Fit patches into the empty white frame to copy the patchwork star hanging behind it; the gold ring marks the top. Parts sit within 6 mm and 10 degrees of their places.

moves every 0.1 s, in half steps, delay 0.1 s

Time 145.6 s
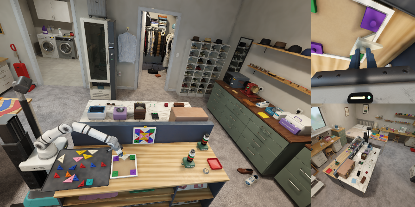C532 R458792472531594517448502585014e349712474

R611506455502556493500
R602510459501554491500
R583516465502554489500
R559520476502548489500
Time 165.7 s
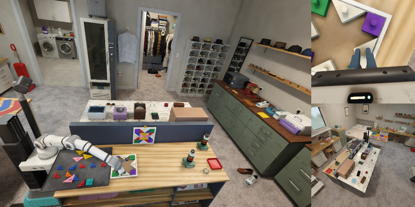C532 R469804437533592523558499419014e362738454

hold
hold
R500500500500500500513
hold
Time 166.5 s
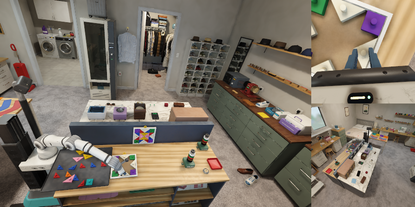C532 R469805437533592523558499419027e362739453

R492472496
R476458492492496501500
R455456482484490502500
R426460472477484502500
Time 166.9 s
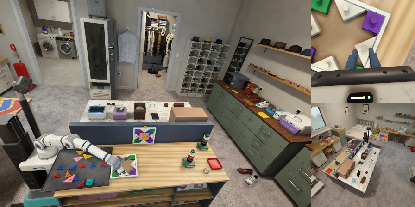C532 R466799436532592520560497420027e360735454

R403474461472480504500
R390486455469480507500
R388494456469480509500
R390500455470480511500
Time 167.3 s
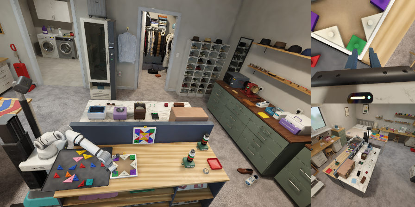C532 R446794428527596506570484430027e348715456

R390500455471478513500
R391500457472480517500
R390500455473480518500
R390500455473482520500
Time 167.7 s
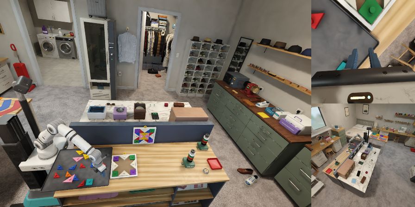C532 R424794420519598490581479445027e335702458

R390500455476482522500
R390504455477482523500
R392510456479482525500
R408520463481482528500
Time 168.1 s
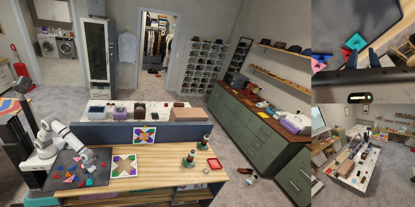C532 R402795411507597476590484460027e324695460

R430528470482480528500
R459532481486480526500
R479528489490484521500
R492518496494490513500
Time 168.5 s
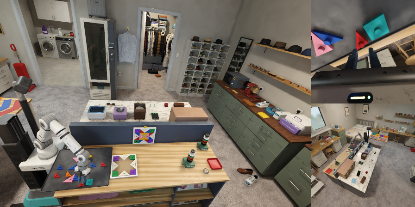C532 R389800406494594466596497473027e322693460

hold
hold
hold
hold
R502516499499500498500
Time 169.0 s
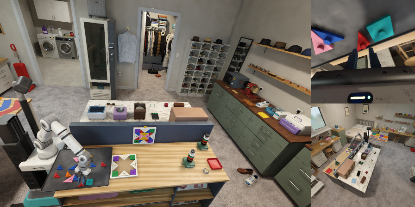C532 R388802406491593464597500476027e324694460

R504528501
R503524501
hold
hold
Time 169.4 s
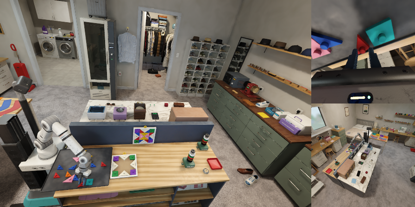C532 R389806406492593463597499476027e325696459

hold
hold
R499500498500500500473
hold
R500500500
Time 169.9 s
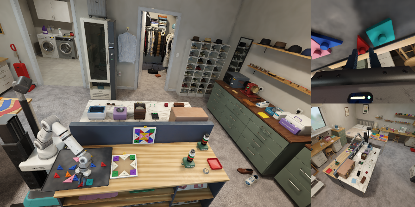C532 R389806406492593463597499476027e325696459

hold
hold
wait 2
R500498500
R500490500
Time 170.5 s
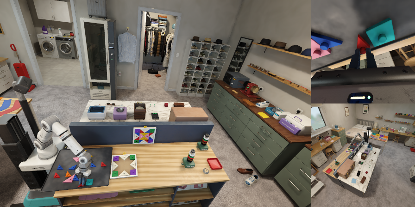C532 R389806406492593463597499476014e325696459

R497478499
R505462502500496500500
R517448506503486501500
R545448518503474501500
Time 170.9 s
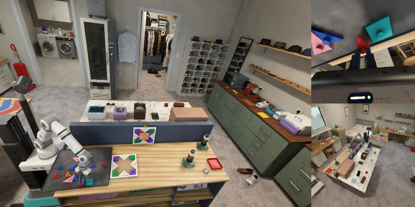C532 R390800406493593463598499478014e324694460

R574460533504462501500
R599476543504456501500
R608488546504452501500
R608496546504452501500
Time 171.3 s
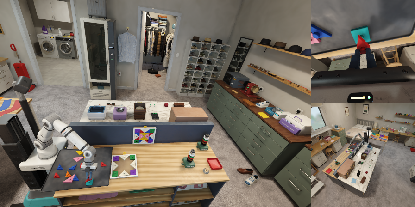C532 R405793413501594465600500505014e325695463

R608500544504452499500
R608500544502454499500
R608500546502454499500
R608500546502456499500
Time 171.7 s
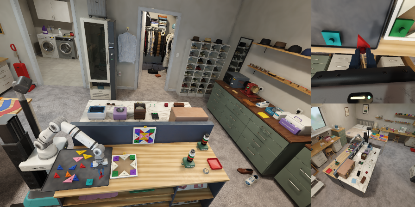C532 R427793421512594469593501537014e336701464

R608500546501456497500
R608500544501456496500
R608500546499456496500
R609500543499458498500
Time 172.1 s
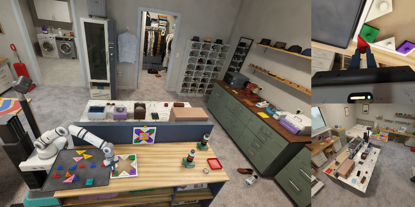C532 R449793431521594475577499564014e347712466

R608504546499458498500
R600510540499458496500
R583514536498460494500
R560518525498466494500
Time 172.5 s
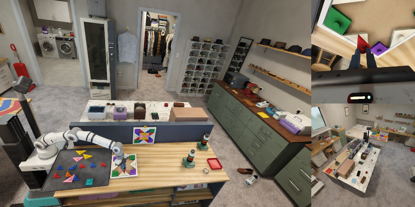C532 R470794439529594481555500583014e360729467

R537522514499474496500
R519518506499482496500
R507510502
hold
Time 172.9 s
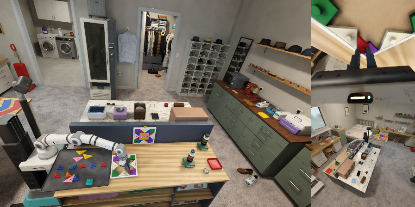C532 R477798442534593486540500592014e366740467

hold
hold
R500506500
R501514502
R501520502499498498500
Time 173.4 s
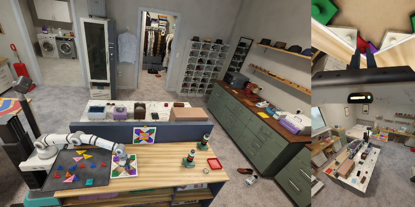C532 R477798442534593486540499592014e366740467

R501520502
R499518498500500500500
R501516497
R503512497
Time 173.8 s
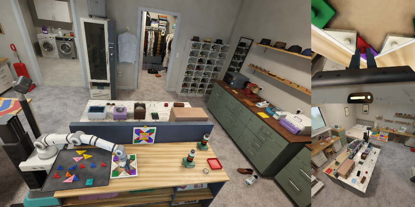C532 R477803442535593486539499592014e366740467

R501508497
hold
hold
hold
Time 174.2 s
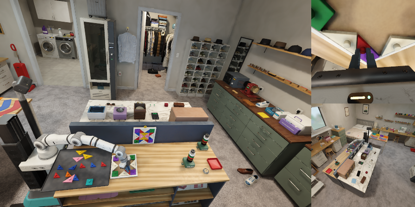C532 R478805441535593486540499592014e366741467

hold
R500500500500500500513
hold
hold
R500498500
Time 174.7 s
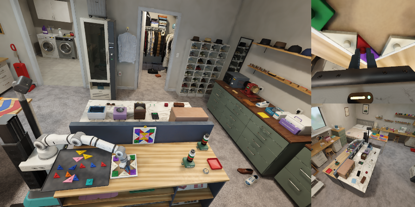C532 R478805441535593486540499592019e366741467

hold
hold
R500498500
R497486499
R493472498501498502500
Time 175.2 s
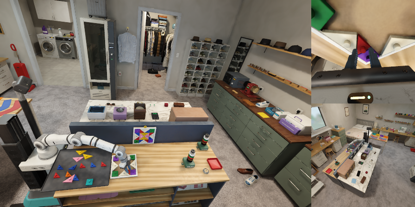C532 R478805441535593486540499592027e366741467

R474458503499482504500
R450454510497464510500
R418460515497442514500
R397474521499428515500
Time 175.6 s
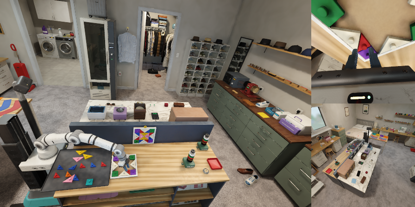C532 R473798442533594489529501596027e362733466

R383488524501422515500
R379494525502422510500
R379498525503420508500
R379500525504420505500
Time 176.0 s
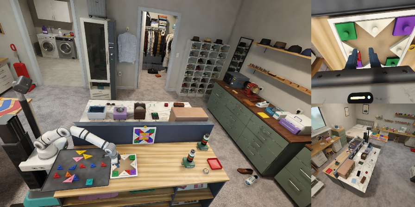C532 R451794447527596504477502597027e348713466

R379504525506420504500
R384510525507422502500
R401520521509422497500
R423528515511426494500
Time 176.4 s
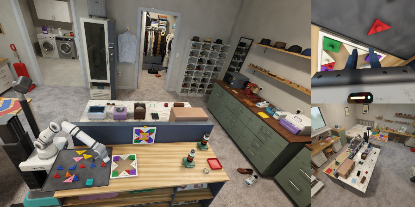C532 R427795452518596519429499571027e335700465

R452532509511436494500
R474530505509452495500
R490520502505472496500
hold
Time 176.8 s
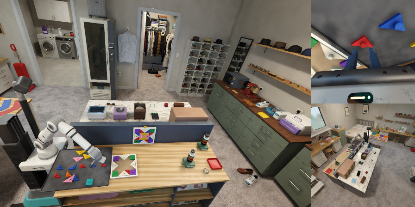C532 R416801455511594532406500533027e333700463

R500500500
hold
hold
R502514499503498501500
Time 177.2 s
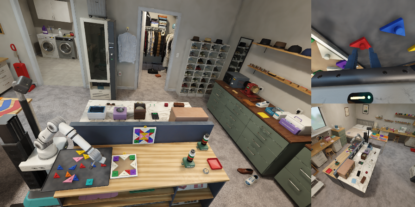C532 R416802455510594533404500529027e333700462

R503526501
R503524501
hold
hold
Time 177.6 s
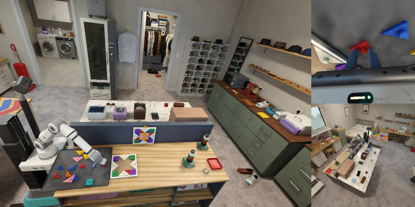C532 R416806455509593535404499528027e335702461

hold
R500500500500500500473
hold
hold
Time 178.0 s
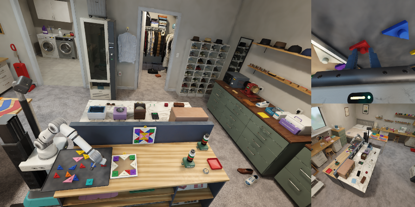C532 R416806455510593535404499528022e335702461

hold
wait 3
R500498500
R500496500
R499486498
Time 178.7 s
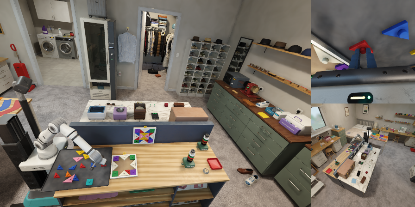C532 R416805455510593535404499528014e335702461

R499472498498502501500
R509456501497514503500
R524448506494528506500
R556454514492542507500
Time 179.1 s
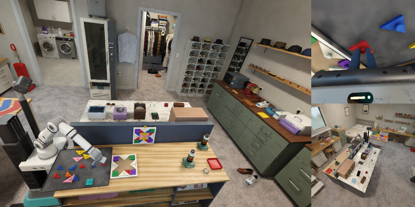C532 R417799455510594533406499534014e334700462

R584464520490552508500
R602480522489558506500
R604492524491560503500
R604496524492560501500
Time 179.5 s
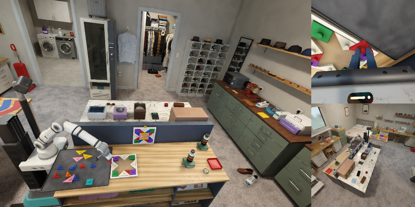C532 R434793459515596521424497565014e338703466

R606500523494560500500
R606500523495562498500
R606502523498564494500
R605502526499564492500
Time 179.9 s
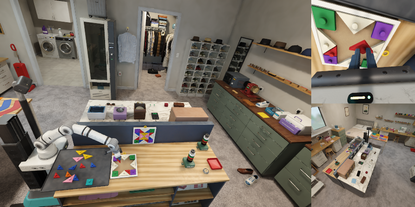C532 R456792463522597509458500591014e351715471

R604508522498564490500
R590514520500564487500
R572518516502564487500
R546520509503556486500
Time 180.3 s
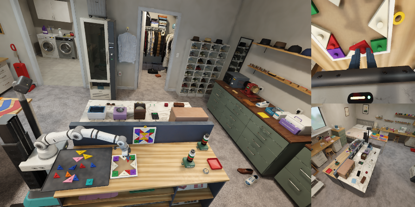C532 R475795467530595497502502600014e363733476

R525522506502544489500
R509512501502524493500
R503504501501510497500
hold
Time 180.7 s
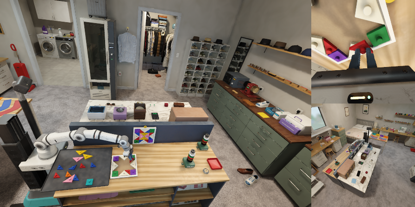C532 R480798468534594491527500596014e367740479

hold
hold
R498508501499498498500
R499516503
R499522503501498497500
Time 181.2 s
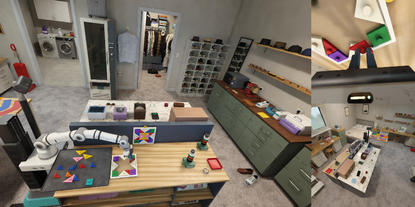C532 R480799468534593491528499596014e367739479

R501522502
R503518501
R505516502
R505512502
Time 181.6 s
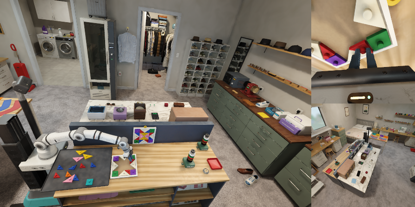C532 R480803469536593491527499596014e366739479

R503508501
hold
hold
R500500500
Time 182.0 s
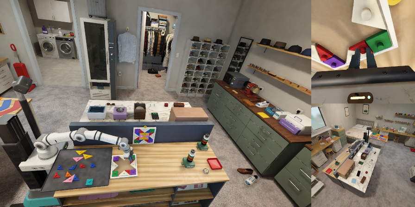C532 R481805469536593491527499596014e367741479

hold
hold
R500500500500500500512
hold
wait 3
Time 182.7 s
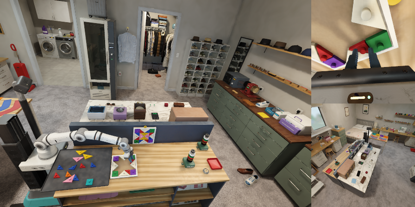C532 R481805469535593491527499596026e367741479

hold
R498490501
R497476499
R485462495
R466454489500498500500
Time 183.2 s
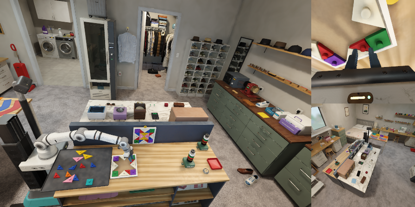C532 R481802469536593491527499596026e367740479

R436454483499494498500
R406464477499492498500
R386480473499492498500
R380492474499494498500
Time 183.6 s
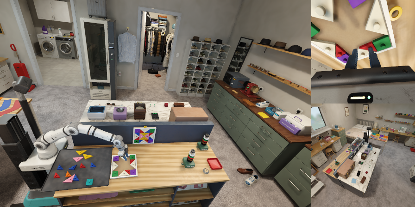C532 R466794465537592492523499597026e357721477

R380500474500494500500
R379502472500494500500
R379502472499494498500
R379502472499494498500
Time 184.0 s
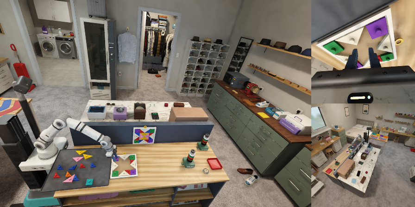C532 R442794460539592494518499598026e338702475

R380500474499494498500
R382500473
R382502473499496498500
R382508473
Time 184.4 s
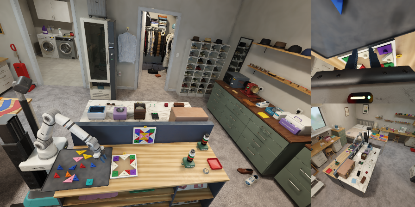C532 R418794455542591495515499599026e320690474

R393516475499496498500
R412524481497496499500
R438530487497496499500
R465530491497494499500
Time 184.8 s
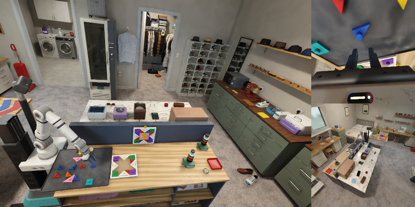C532 R398797451544590495512500599026e305684474

R483524495
R495514498500498500500
hold
hold
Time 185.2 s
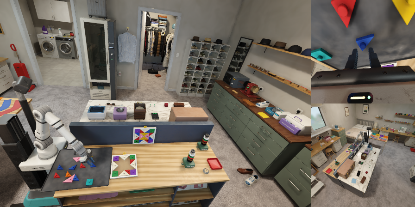C532 R395801450545589495510500600026e305684473

hold
R500514500500498500500
R503526501501498497500
R503524501
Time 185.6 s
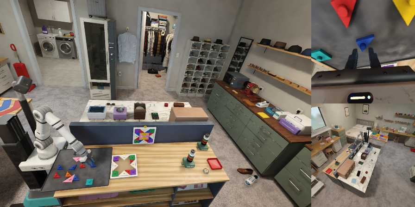C532 R395803450545589496509500600026e305684473

R500510500
hold
hold
hold
R500498500500500500474
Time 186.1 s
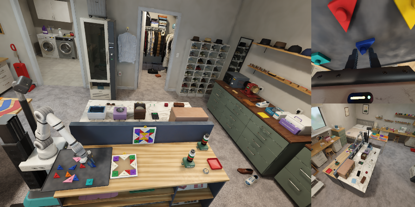C532 R395805450545589496509500600026e308685472

hold
hold
hold
hold
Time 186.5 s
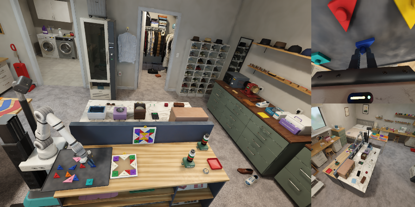C532 R395805450545589496509500600014e307685472

hold
R500494500
R497482499
R504464499
R516448498
